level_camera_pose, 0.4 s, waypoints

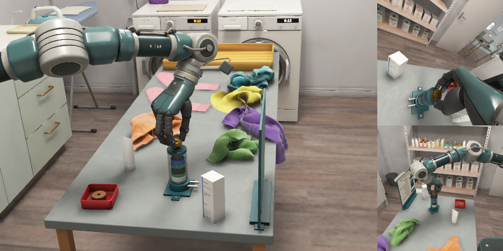R -53 494 1023, 0 100 0, -69 -1 -73, 20, tips 15 29 124, 24 65 125, 5 63 124, -10 42 56, -22 42 51. Base. Camera 629, -2 41 91, 100 5 0
R487623506500600500431499427020t500500500i500500500m500500500r500500500l500500500 B500500500

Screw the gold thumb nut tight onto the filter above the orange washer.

R487624506500600500477500403029t500496500i500504500m500504500l501500500
